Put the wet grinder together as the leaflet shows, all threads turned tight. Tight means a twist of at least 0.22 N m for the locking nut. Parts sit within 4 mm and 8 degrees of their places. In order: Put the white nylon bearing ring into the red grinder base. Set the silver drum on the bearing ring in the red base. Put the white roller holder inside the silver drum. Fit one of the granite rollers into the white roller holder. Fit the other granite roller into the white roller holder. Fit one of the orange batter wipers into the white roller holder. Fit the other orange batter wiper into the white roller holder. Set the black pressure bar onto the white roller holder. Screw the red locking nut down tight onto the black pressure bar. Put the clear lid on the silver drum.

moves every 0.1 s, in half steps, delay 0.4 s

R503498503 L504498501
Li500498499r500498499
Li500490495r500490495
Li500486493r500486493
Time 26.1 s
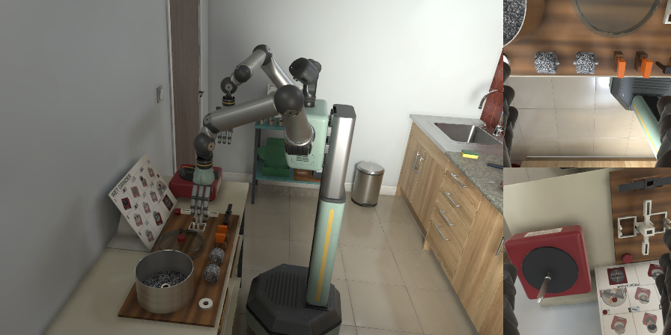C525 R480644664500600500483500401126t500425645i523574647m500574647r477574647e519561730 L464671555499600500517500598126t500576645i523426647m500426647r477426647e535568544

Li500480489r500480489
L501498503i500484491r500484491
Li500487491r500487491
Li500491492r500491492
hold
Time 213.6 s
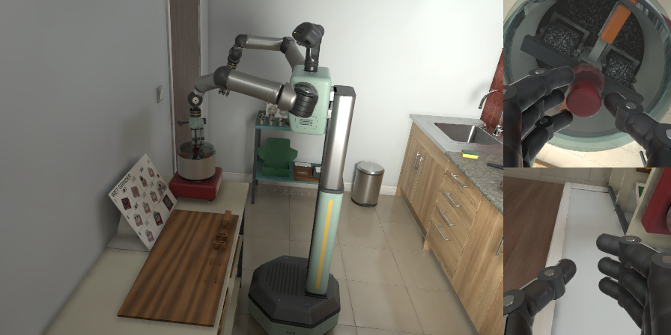C525 R466627803472596496512499401019t500481645i523517647m500518647r477517646e558559821 L437673708501600497466503594039t500527645i523478645m500470647r477478646e477575652

L501454498m500502500
L503422499
L504398499
L503398499e526436512
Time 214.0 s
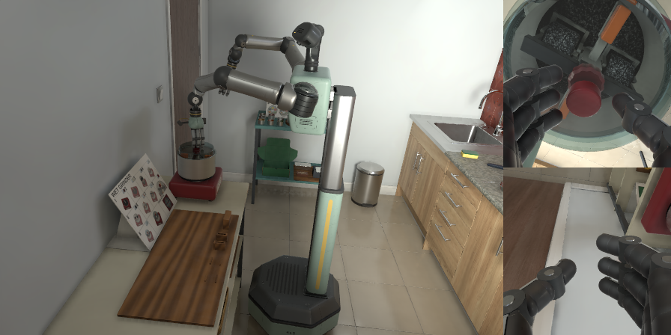C525 R466627803472596496512499401019t500481645i523517647m500518647r477517646e558559821 L437673708501600497466503594047t500532645i523470647m500467647r477470647e477575652

L503424497e524448516
L503452497
hold
L501496496
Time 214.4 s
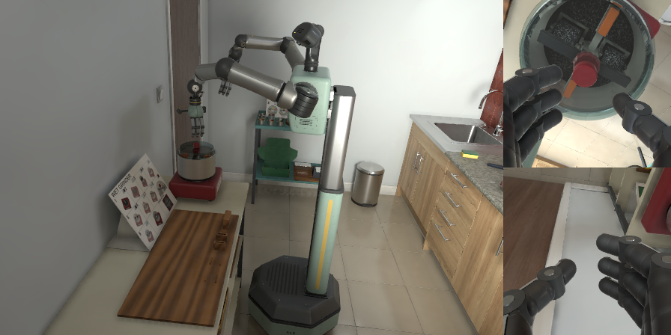C525 R466627803472596496512499401019t500481645i523517647m500518647r477517646e558559821 L437655709501600497466503594046t500533645i523469647m500469647r477470647e479566652

hold
hold
hold
hold
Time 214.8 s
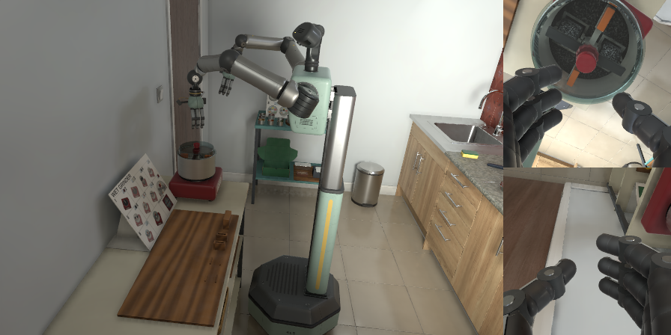C525 R466627803472596496512499401019t500481645i523517647m500518647r477517646e558559821 L437647709501600497466503594046t500533645i523469647m500469647r477470647e483558653

hold
L504500495
hold
hold
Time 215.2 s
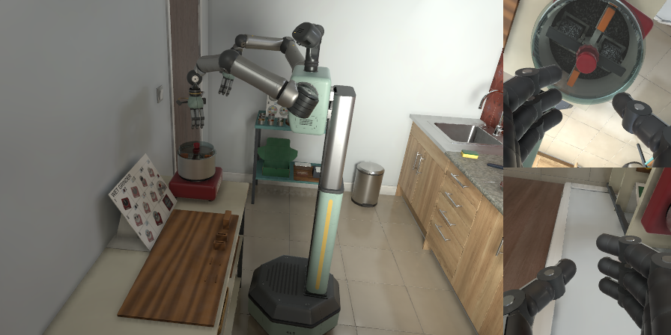C525 R466627803472596496512499401019t500481645i523517647m500518647r477517646e558559821 L437647709501600497466503594046t500533645i523469647m500469647r477470647e483558653

hold
hold
hold
hold
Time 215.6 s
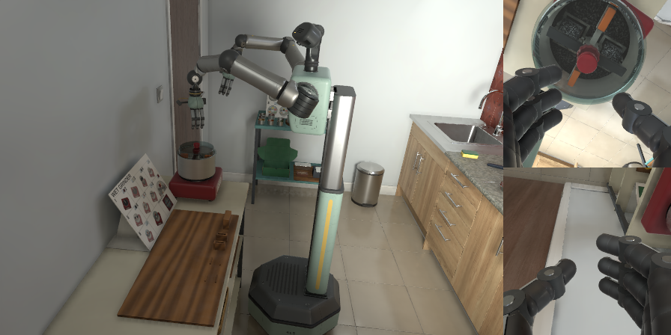C525 R466627803472596496512499401019t500481645i523517647m500518647r477517646e558559821 L437647709501600497466503594046t500533645i523469647m500469647r477470647e483558652

hold
hold
hold
hold
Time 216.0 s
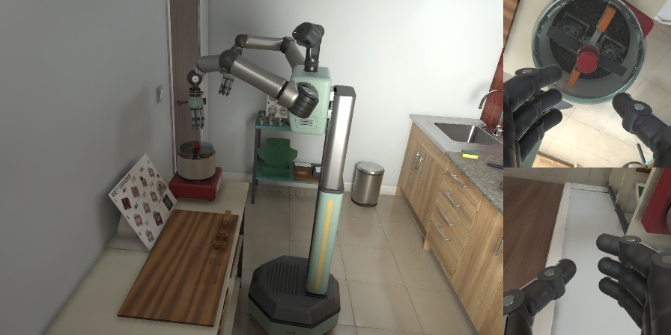C525 R466627803472596496512499401019t500481645i523517647m500518647r477517646e558559821 L437647709501600497466503594046t500533645i523469647m500469647r477470647e483558652

hold
hold
hold
hold
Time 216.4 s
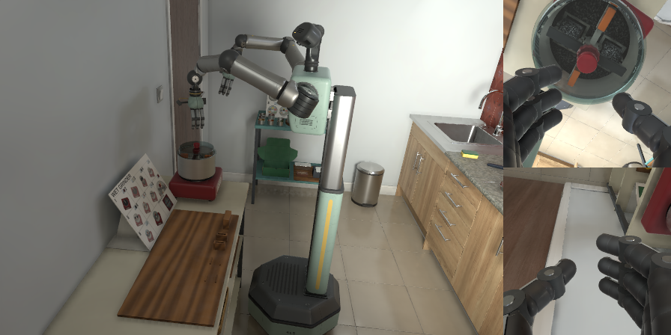C525 R466627803472596496512499401019t500481645i523517647m500518647r477517646e558559821 L437647709501600497466503594046t500533645i523469647m500469647r477470647e483558652

done
